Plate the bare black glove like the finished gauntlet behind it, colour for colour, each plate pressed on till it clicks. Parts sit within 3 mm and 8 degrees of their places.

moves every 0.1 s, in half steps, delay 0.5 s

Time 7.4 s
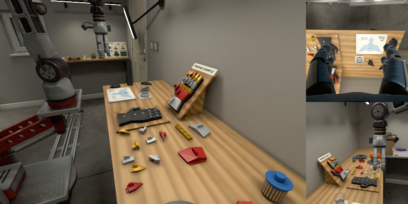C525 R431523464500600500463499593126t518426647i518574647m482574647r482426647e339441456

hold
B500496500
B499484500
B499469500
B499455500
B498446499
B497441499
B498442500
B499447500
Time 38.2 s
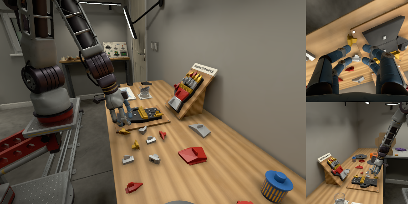C525 R471585386526596513501486599027t518478646i518521646m482521646r482479647e407446400

R510506493501502540500
R506504494500502530500
R502502496499502514500
hold
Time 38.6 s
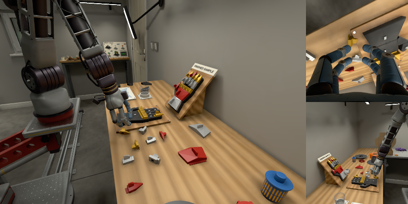C525 R471585386522597514501486599027t518478646i518521646m482521646r482479647e408446400

R500500500500500502500
hold
R500500500500500500500
hold
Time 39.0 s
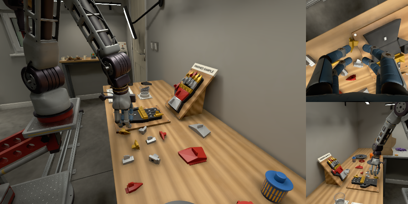C525 R471586385501599514505486599027t518478646i518521646m482521646r482479647e416450398

hold
R500516502
R500532504
R502534504
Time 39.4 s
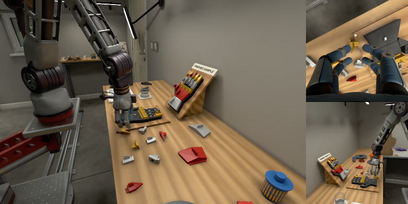C525 R471586385501599514506486599027t518478646i518521646m482521646r482479647e416450398

R500522502
R500512500
R500506498
R500504494
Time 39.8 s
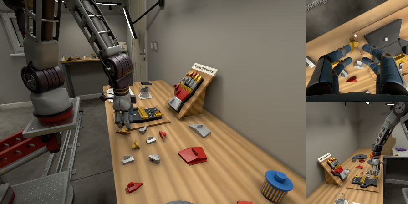C525 R471589385501599514506486599027t518478646i518521646m482521646r482479647e419451398

R499504492t501500501
R499504490
R499504490
R499504488
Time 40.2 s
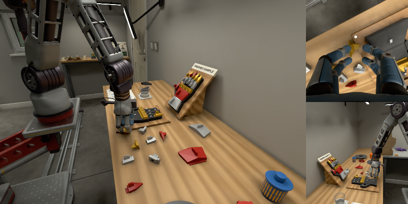C525 R472592386501599514506486599027t518478646i518521646m482521646r482479647e421452397

R499504484498500500500
R499504482486500501500
R499504486474500502500
R501502492480500499500
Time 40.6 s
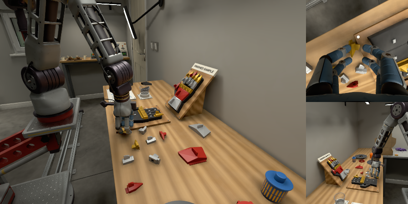C525 R471593384501599514506486599027t519478647i518521646m482521646r482479647e422453395

R502500496490500499500
hold
hold
hold
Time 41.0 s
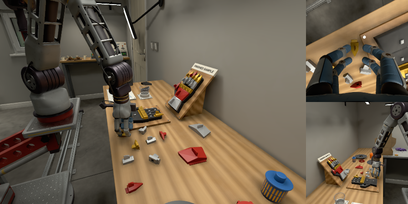C525 R471594380500600504506496600027t519478647i518521646m482521646r482479647e422453397

R500500500500508500500t499505500i500497501m500497501r500504500
R500502500500514500500t499506500i500496501m500496501r500505500
Rt500506500i500495500m500495500r500505500
Rt500506500i500494500m500494500r500505500
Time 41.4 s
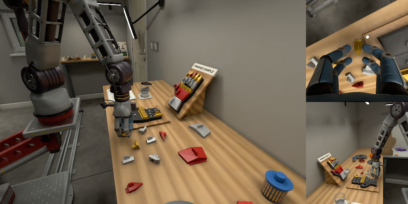C525 R471594379500600500506500600027t519478647i518521646m482521646r482479647e422453398

Rt500506500i500494500m500494500r500505500
Rt500506500i500494500m500494500r500505500
Rt500506500i500494500m500494500r500506500
Rt500506500i500494500m500494500r500506500
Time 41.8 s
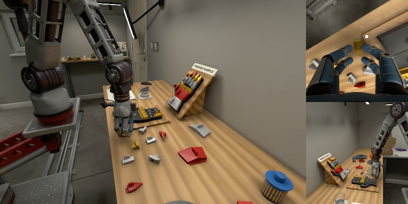C525 R471594379500600500512500599018t518484647i518518647m482518647r482483647e422453398

Rt500501500i500499500m500494500r500506500
Rt500503499i500497499m500497500r500503500
Rt500515493i500480490m500483491r500517491
Rt500526484i500464477m500468477r500532478
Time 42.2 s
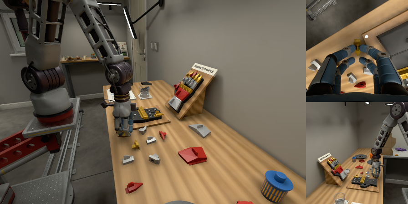C525 R471594379500600500512500599005t518491647i518512647m482511647r482489647e422453398

R500496502t500533477i500455465m500459466r500540467
R502476502t500531478
R504452506500496500500i500455466m500461468r500539469
R517436517500490500500
R533434534500484500500t500530479
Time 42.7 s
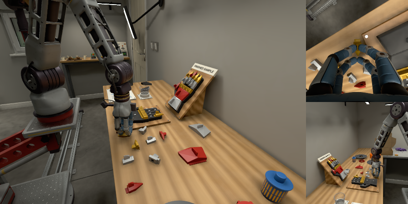C525 R471594379500600500512500599001t518494647i518510647m482505646r482494646e422453398

R554448556500478502500
R572468575500474502500
R583488588500472500500
R585496592502470500500
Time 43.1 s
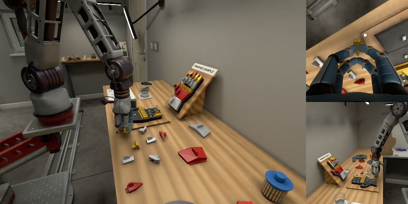C525 R472587380500600500510500600000t518495646i518510647m482504645r482495645e416449401

R585500590502472500500
R580502586502474500500
R572502575502478498500
R559506560502484498500
